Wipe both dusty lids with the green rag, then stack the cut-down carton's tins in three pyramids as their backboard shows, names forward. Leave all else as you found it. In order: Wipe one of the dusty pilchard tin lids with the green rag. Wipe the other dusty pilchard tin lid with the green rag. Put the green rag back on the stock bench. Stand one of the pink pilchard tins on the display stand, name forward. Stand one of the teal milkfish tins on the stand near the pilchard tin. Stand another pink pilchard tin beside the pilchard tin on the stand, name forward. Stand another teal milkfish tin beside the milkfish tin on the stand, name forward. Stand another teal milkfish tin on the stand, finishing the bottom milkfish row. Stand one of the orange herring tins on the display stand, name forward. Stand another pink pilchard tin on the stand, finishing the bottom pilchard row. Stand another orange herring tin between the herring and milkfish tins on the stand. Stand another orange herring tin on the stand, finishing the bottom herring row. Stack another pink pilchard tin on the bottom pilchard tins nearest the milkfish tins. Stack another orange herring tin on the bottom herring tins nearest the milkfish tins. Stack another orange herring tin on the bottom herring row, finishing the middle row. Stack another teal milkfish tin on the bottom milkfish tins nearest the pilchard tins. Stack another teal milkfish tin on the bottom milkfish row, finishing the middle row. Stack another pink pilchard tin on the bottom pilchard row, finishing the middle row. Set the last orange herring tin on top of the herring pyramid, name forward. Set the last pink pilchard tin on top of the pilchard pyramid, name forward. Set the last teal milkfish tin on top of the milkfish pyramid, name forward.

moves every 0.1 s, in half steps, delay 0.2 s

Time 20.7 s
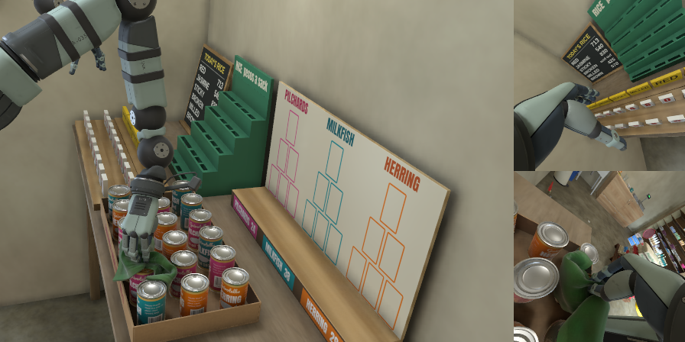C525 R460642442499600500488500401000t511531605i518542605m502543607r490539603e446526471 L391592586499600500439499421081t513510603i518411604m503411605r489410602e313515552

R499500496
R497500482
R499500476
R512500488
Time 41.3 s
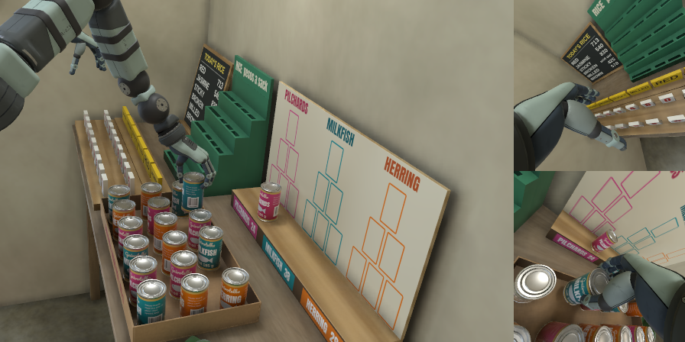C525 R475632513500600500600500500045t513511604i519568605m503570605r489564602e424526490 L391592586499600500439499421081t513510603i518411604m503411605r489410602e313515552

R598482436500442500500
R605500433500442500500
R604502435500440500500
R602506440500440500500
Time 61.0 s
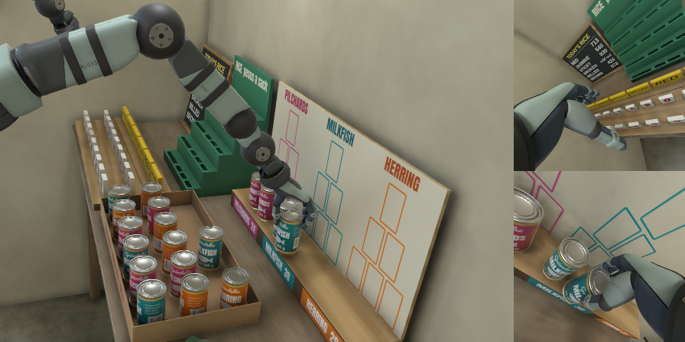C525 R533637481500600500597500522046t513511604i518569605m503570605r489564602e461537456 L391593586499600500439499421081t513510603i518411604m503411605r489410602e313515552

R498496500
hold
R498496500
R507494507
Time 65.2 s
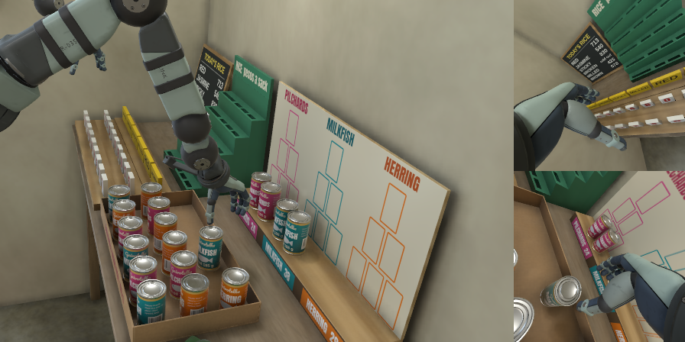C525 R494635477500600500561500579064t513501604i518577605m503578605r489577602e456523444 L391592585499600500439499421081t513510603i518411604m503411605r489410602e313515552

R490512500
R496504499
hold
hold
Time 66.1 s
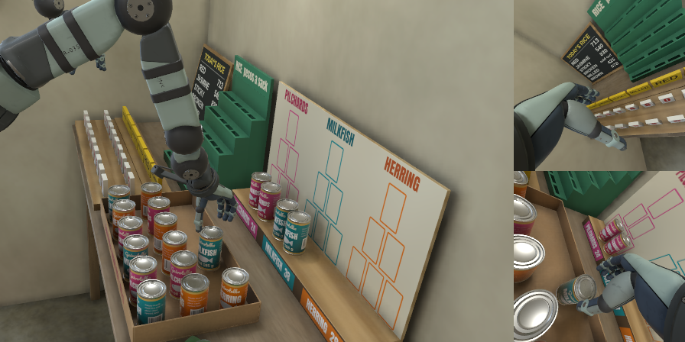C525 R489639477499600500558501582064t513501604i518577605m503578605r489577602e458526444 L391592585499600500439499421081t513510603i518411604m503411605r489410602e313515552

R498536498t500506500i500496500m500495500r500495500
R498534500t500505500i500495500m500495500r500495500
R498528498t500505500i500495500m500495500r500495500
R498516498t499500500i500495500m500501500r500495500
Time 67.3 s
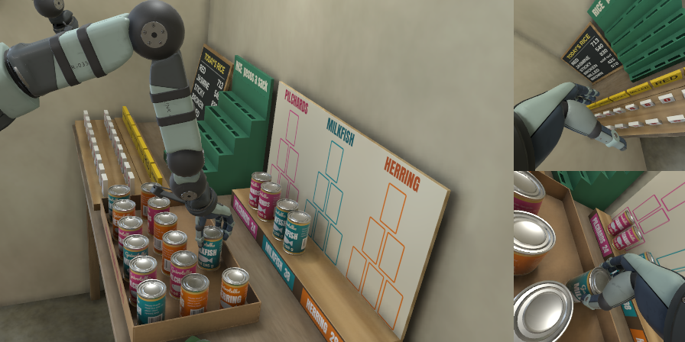C525 R489650477500600500557500582046t513512604i518570606m503571605r489565602e463535444 L391592585499600500439499421081t513510603i518411604m503411605r489410602e313515552

R505426495500508498500
R519414490500518498500
R551434478502534500500
R581466466502546500500
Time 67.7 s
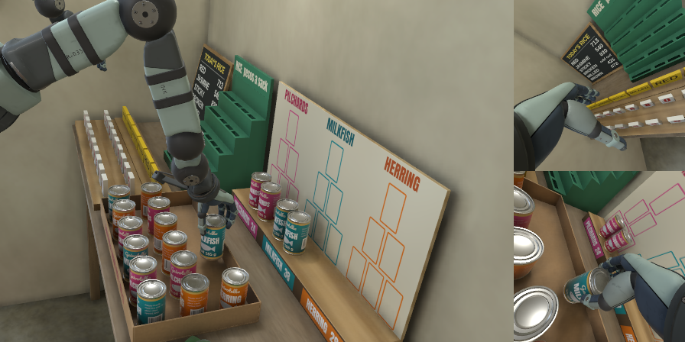C525 R491639476500600500560500580046t513512604i518569605m503570605r489565602e459528444 L391592585499600500439499421081t513510603i518411604m503411605r489410602e313515552

R600490460500550500500
R603498462500550500500
R603500464500552500500
R600500471500550498500
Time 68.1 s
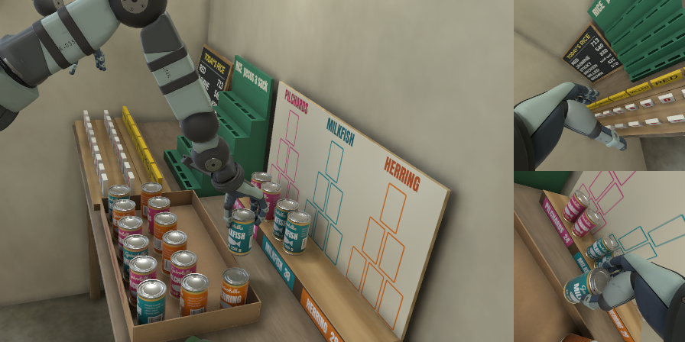C525 R508633470500600500582500557046t513512604i518569605m503570605r489565602e456523443 L391592585499600500439499421081t513510603i518411604m503411605r489410602e313515552

R593502488500540498500
R585504506500530498500
R564504514500516498500
R541502514
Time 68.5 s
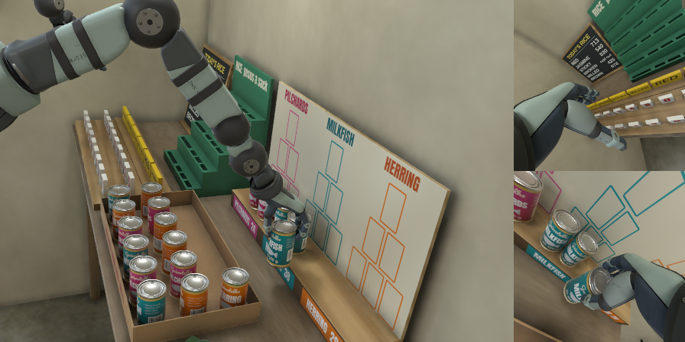C525 R530635465500600500596500527046t513512604i518569605m503570605r489565602e460531445 L391592585499600500439499421081t513510603i518411604m503411605r489410602e313515552

R520498508
R505496505
hold
R498496500
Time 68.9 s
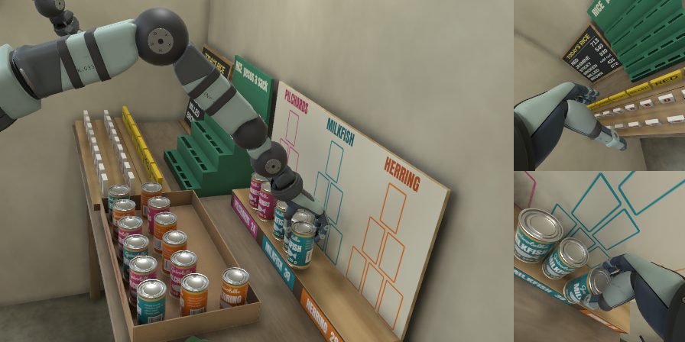C525 R538636468500600500597500523046t513512604i518569605m503570605r489565602e463538448 L391592586499600500439499421081t513510603i518411604m503411605r489410602e313515552

hold
hold
R507498505
R516500511
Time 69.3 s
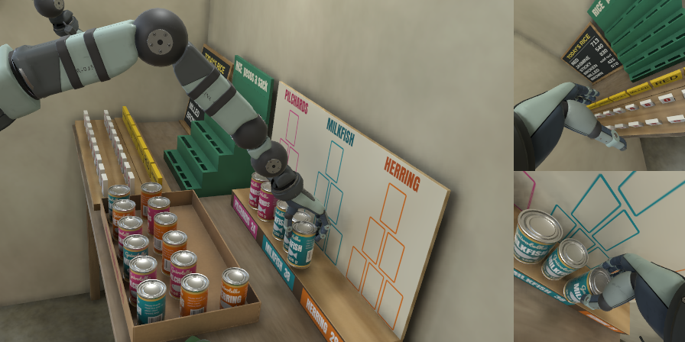C525 R539636468500600500597500523046t513512604i518569605m503570605r489565602e463539449 L391592585499600500439499421081t513510603i518411604m503411605r489410602e313515552

R519502513
R514506510
R507508505
R500510500
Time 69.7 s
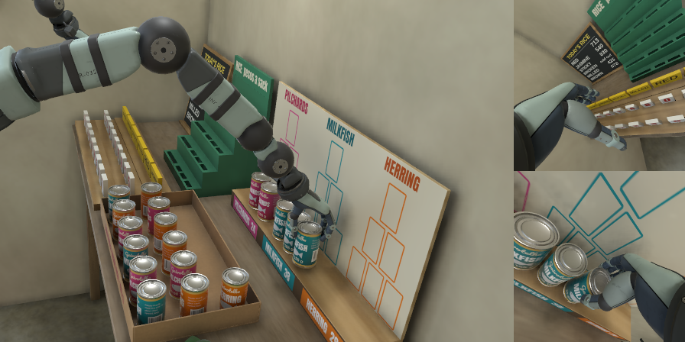C525 R542637470500600500597500523046t513512604i518569605m503570605r489565602e464542450 L391592585499600500439499421081t513510603i518411604m503411605r489410602e313515552

R498506498
hold
hold
hold
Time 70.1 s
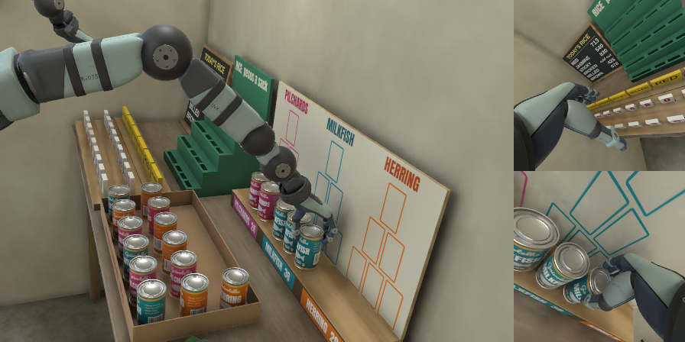C525 R543639470500600500597500523046t513512604i518569605m503570605r489565602e465545450 L391592585499600500439499421081t513510603i518411604m503411605r489410602e313515552

R496498501500500502500t500517497i499490499m501493499
R496496499t500506500i500496500m500498500
Rt500499500i500501500m500501500r500501500
hold
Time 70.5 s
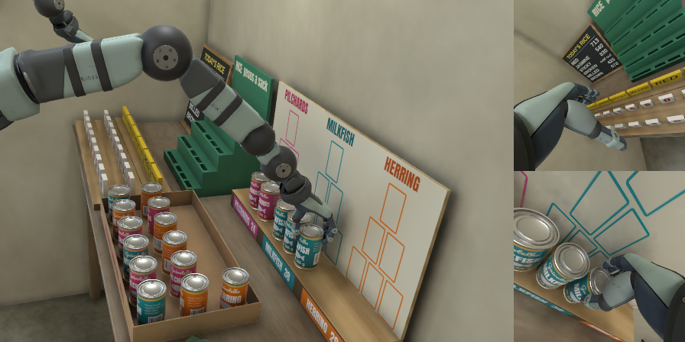C525 R543639470500600500597500523046t513512604i518570605m503570605r489565602e465545450 L391592585499600500439499421081t513510603i518411604m503411605r489410602e313515552

Ri500501500m500501500r500502500
Rt500499500i500501500m500501500r500502500
Rt500497500i500503500m500503500r500504500
Rt500492500i500506500m500506500r500509500
R498496500t500491500i500507500m500507500r500510500
Rt500494500i500504500m500504500
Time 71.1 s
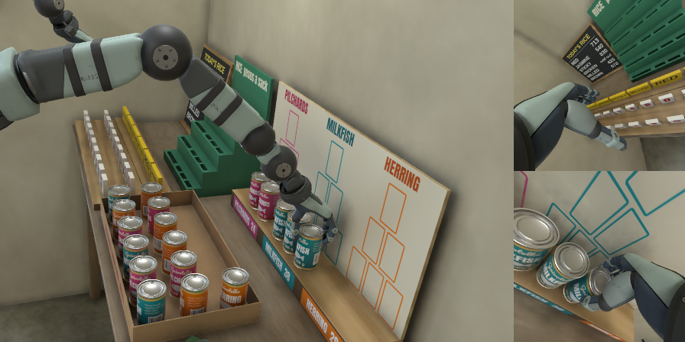C525 R543639470499600500597501523051t513509604i518572605m503573605r489567602e465545450 L391592585499600500439499421081t513510603i518411604m503411605r489410602e313515552

R496494501t500498500i499500500m501500500
R496478499i500499500
R493456497i500499500
R478442490m500499500
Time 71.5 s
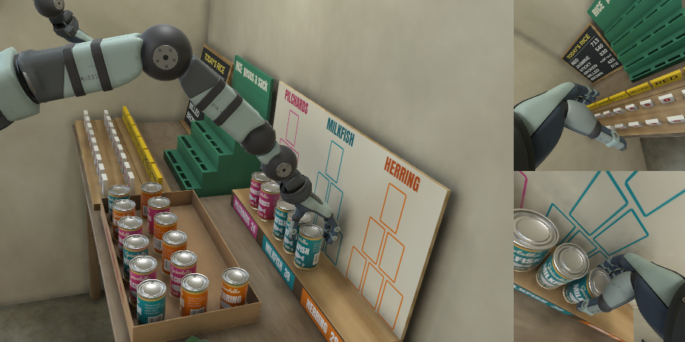C525 R543638470499600500597500523065t513501605i518578605m503579605r489577602e465545450 L391592585499600500439499421081t513510603i518411604m503411605r489410602e313515552

R455440480500498500500
R432462464500484500500
R415490451500470500500
R413514437500458500500
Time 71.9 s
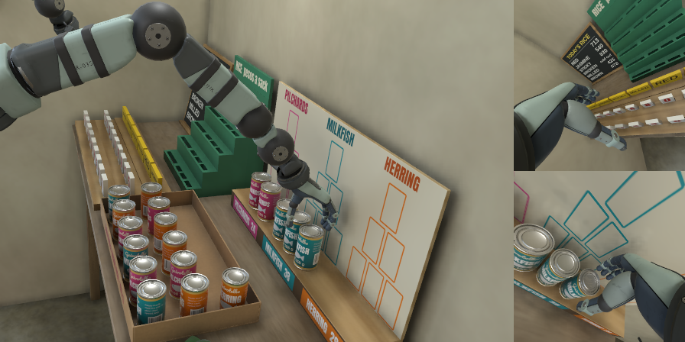C525 R539628468500600500597500524064t513501605i518577605m504577605r489577602e462534448 L391592586499600500439499421081t513510603i518411604m503411605r489410602e313515552

R416524433500450500500
R419530430500446500500
R424530431500446500500
R429528436500452500500
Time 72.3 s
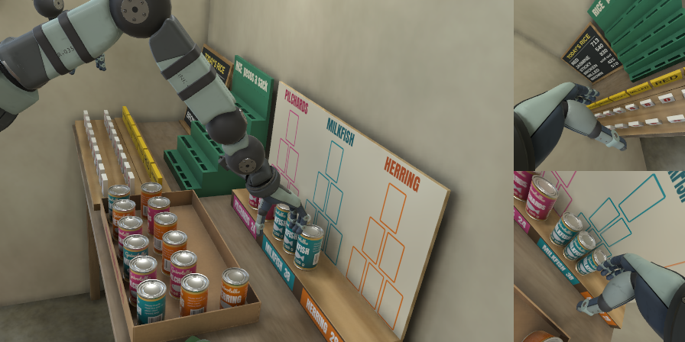C525 R522629457500600500587500550064t513501605i518577605m504577605r489577602e458526436 L391592585499600500439499421081t513510603i518411604m503411605r489410602e313515552

R436524445500462500500
R456524462500478500500
R475526478500490500500
R488520490
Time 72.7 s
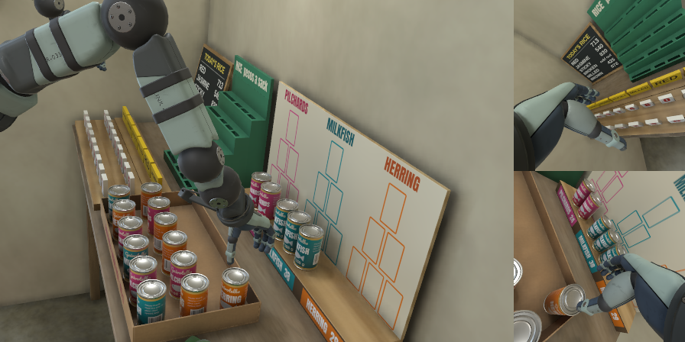C525 R507635443501600500565499576064t513501605i518577605m504577605r489577602e459528424 L391592585499600500439499421081t513510603i518411604m503411605r489410602e313515552

R495508497
R498500500
hold
hold
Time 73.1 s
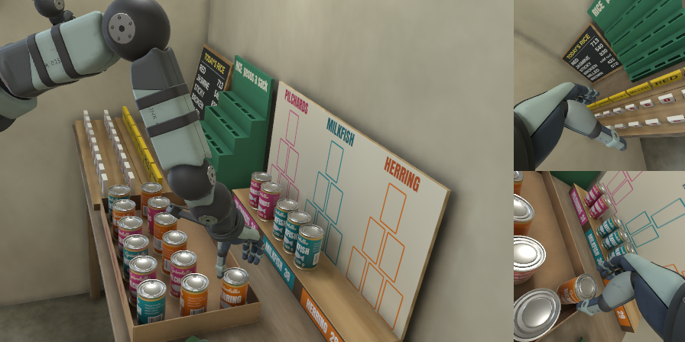C525 R504640440501600500562499579064t513501605i518577605m504577605r489577602e461531422 L391592585499600500439499421081t513510603i518411604m503411605r489410602e313515552

hold
R500518500t500502500i500499500m500498500r500498500
R502538500498500502500t500505500i500495500m500495500r500494500
R500550498
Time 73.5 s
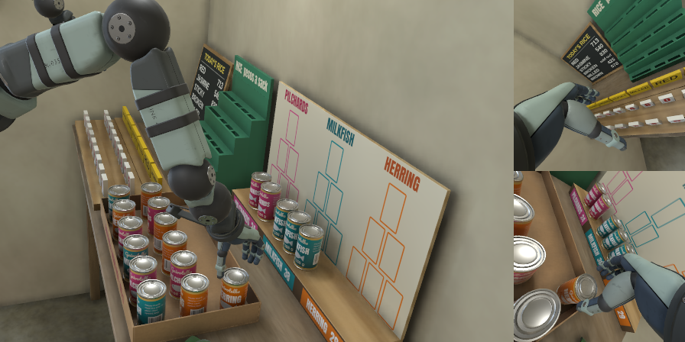C525 R504640440501600500562499579064t513501605i518577605m504577605r489577602e461531422 L391592585499600500439499421081t513510603i518411604m503411605r489410602e313515552

R498544500t500505500i500495500m500495500r500494500
R496526501t500505500i500495500m500495500r500495500
Ri500495500m500495500r500495500
R496498499t500504500i500495500m500498500r500495500
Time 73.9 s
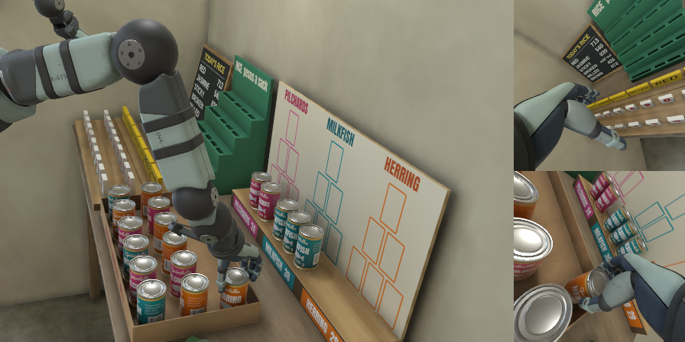C525 R505650441499600500562501579053t513506605i518572605m504572605r489570602e464539420 L391592585499600500439499421081t513510603i518411604m503411605r489410602e313515552

Rt500501500i500499500
Rt500509499i500496499m500497499
Rt501518498i500491499m500495499
Rt501524496i500488499m500493499
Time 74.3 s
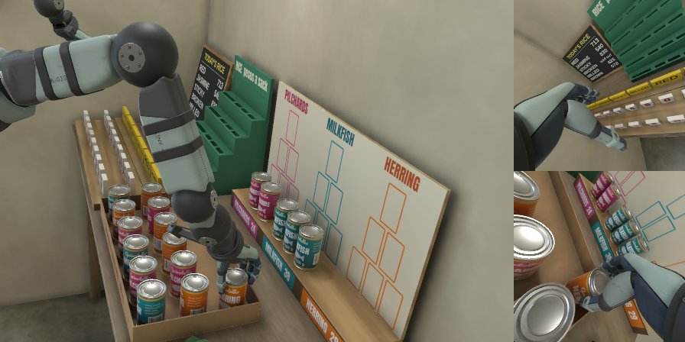C525 R505650440499600500562501579049t513508605i518569605m504570606r489565602e464540420 L391592585499600500439499421081t513510603i518411604m503411605r489410602e313515552

hold
Rt501524495i499486498m500490498r500498500
R498498500t501523496i499485498
R498498502
hold
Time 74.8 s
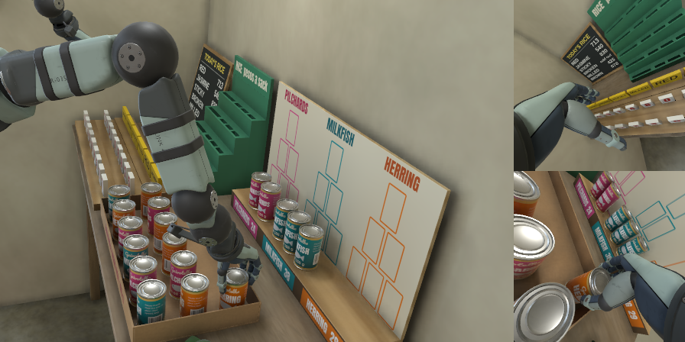C525 R505650440499600500562501579046t513511604i518569605m503570605r489564602e464540420 L391592585499600500439499421081t513510603i518411604m503411605r489410602e313515552

hold
R498498500
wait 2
R498478500
R498454498
R506426497500506498500e475444509
